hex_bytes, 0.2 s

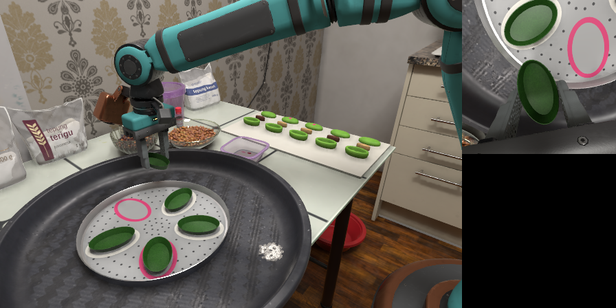R -185 352 654, -1 100 1, -65 0 -76, 45. Camera 449, -1 46 89, 100 2 0

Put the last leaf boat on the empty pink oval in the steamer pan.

86AA188868008008009A5
